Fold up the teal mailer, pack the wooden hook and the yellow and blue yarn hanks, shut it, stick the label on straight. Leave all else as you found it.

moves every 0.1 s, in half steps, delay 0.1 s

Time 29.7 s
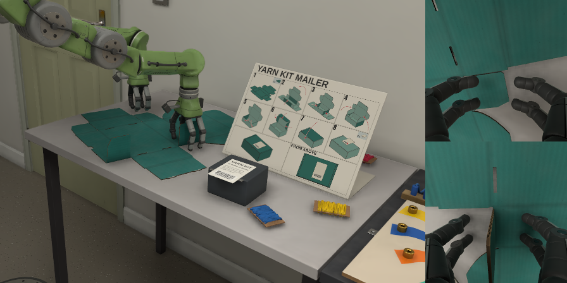C523 R484657613499600503441497581080t518452647i518548646m482548647r482452647e432573560 L438656672507599484464517592047t519532631i518468630m482469630r482531630e377573636

Ri500501502
Rm500502501 L502506500
L502516502
L504524502
L504524502
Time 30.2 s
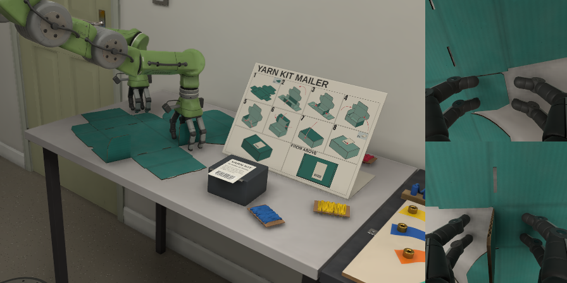C523 R484657613499600503441497581080t518452647i518548647m482548647r482452647e432573560 L438658672507599484464517592047t519532631i518468630m482469630r482531630e377572636

L506518496
Rm500503500 L510510488
L512504484502500496500
L508500490506500488500
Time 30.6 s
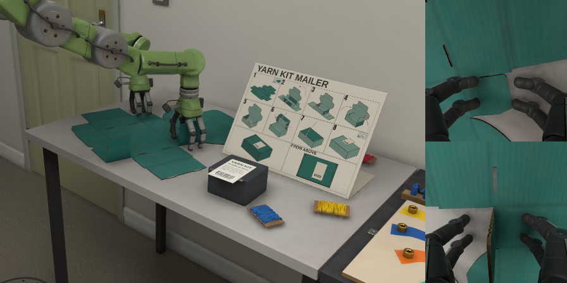C523 R484657613499600503441497581080t518452647i518548647m482548647r482452647e432573560 L439660671507599484464517592047t519531630i518468630m482469630r482532630e379572636

Ri500502501e494506506 L504496494511498480500e449550459
Rr500499500 L504492496517490476500r500496499
L508488494519480475500
Rm500503500 L512484494515472480500r500495499
